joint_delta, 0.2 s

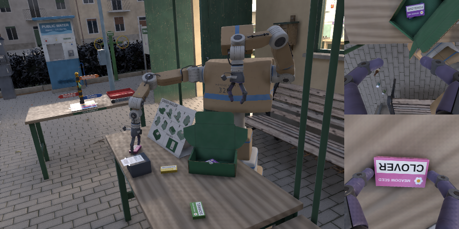R joints 91 66 -121 72 -59 1 -89, 348 -602 61, 2 -14 -99, -99 -13 0, 91, tips 0 -56 146, 0 52 147. L joints 144 -7 -118 78 -68 53 -142, 396 53 413, 10 1 -99, -70 -71 -8, 59, tips 0 38 138, 0 -38 139. Torso joints 505. Base. Camera 1660 247 800, -87 -38 -33, -37 92 -8

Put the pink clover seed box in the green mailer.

R490498500496512501500481t500506500i500493500 L500499499499500501499499t500501500i500500500 B500500500
